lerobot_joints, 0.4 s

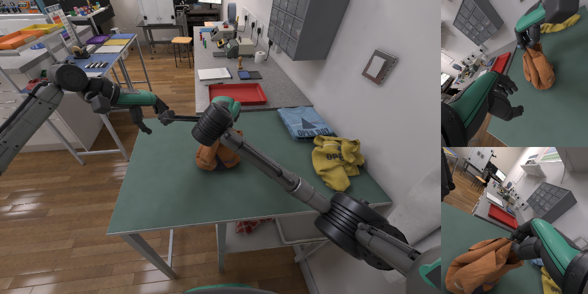R joints 39 14 -50 112 -18 -96 58, 528 -47 1086, 41 -12 -90, 87 -23 43, 0, tips 16 49 120, 23 60 126, 4 55 123, -12 53 121, -28 55 109. L joints 46 44 -33 101 75 -72 -18, 522 146 1090, 8 -12 -99, -58 80 -14, 36, tips 15 -21 125, 21 -73 125, 4 -73 125, -12 -73 122, -28 -75 109. Torso joints 362. Base. Head -5 44. Camera 94 -7 1422, 70 -6 -71, -9 -100 0
{"right_j1.pos": 38.8, "right_j2.pos": 14.1, "right_j3.pos": -49.6, "right_j4.pos": 111.5, "right_j5.pos": -18.4, "right_j6.pos": -96.0, "right_j7.pos": 57.9, "right_grip.pos": 0, "right_thumb_x.pos": 15.6, "right_thumb_y.pos": 49.5, "right_thumb_z.pos": 120.0, "right_index_x.pos": 23.2, "right_index_y.pos": 59.6, "right_index_z.pos": 125.9, "right_middle_x.pos": 4.0, "right_middle_y.pos": 54.9, "right_middle_z.pos": 123.2, "right_ring_x.pos": -12.4, "right_ring_y.pos": 53.3, "right_ring_z.pos": 121.4, "right_little_x.pos": -27.7, "right_little_y.pos": 54.9, "right_little_z.pos": 109.5, "left_j1.pos": 46.3, "left_j2.pos": 43.9, "left_j3.pos": -33.0, "left_j4.pos": 100.9, "left_j5.pos": 75.4, "left_j6.pos": -71.6, "left_j7.pos": -18.5, "left_grip.pos": 38, "left_thumb_x.pos": 15.1, "left_thumb_y.pos": -21.5, "left_thumb_z.pos": 124.6, "left_index_x.pos": 20.7, "left_index_y.pos": -72.8, "left_index_z.pos": 125.0, "left_middle_x.pos": 4.1, "left_middle_y.pos": -72.8, "left_middle_z.pos": 125.1, "left_ring_x.pos": -12.2, "left_ring_y.pos": -73.2, "left_ring_z.pos": 121.9, "left_little_x.pos": -27.7, "left_little_y.pos": -75.2, "left_little_z.pos": 109.4, "t1.pos": 362.5, "forward.pos": 0.0, "left.pos": 0.0, "turn_left.pos": 0.0, "pan.pos": -5.0, "tilt.pos": 44.0}

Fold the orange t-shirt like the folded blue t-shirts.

{"right_j1.pos": 30.9, "right_j2.pos": 19.8, "right_j3.pos": -52.4, "right_j4.pos": 119.1, "right_j5.pos": -23.4, "right_j6.pos": -92.0, "right_j7.pos": 60.8, "right_grip.pos": 0, "right_thumb_x.pos": 18.4, "right_thumb_y.pos": 67.0, "right_thumb_z.pos": 110.4, "right_index_x.pos": 20.4, "right_index_y.pos": 41.9, "right_index_z.pos": 118.8, "right_middle_x.pos": 4.4, "right_middle_y.pos": 51.6, "right_middle_z.pos": 121.4, "right_ring_x.pos": -12.4, "right_ring_y.pos": 53.2, "right_ring_z.pos": 121.5, "right_little_x.pos": -27.6, "right_little_y.pos": 54.9, "right_little_z.pos": 109.5, "left_j1.pos": 46.3, "left_j2.pos": 43.9, "left_j3.pos": -33.0, "left_j4.pos": 101.0, "left_j5.pos": 75.4, "left_j6.pos": -71.6, "left_j7.pos": -18.3, "left_grip.pos": 37, "left_thumb_x.pos": 15.2, "left_thumb_y.pos": -21.5, "left_thumb_z.pos": 124.7, "left_index_x.pos": 20.8, "left_index_y.pos": -72.7, "left_index_z.pos": 125.0, "left_middle_x.pos": 4.1, "left_middle_y.pos": -72.5, "left_middle_z.pos": 125.2, "left_ring_x.pos": -12.2, "left_ring_y.pos": -73.1, "left_ring_z.pos": 122.0, "left_little_x.pos": -27.7, "left_little_y.pos": -75.1, "left_little_z.pos": 109.4, "t1.pos": 362.3, "forward.pos": -0.1, "left.pos": 0.1, "turn_left.pos": 0.0, "pan.pos": -5.0, "tilt.pos": 44.0}
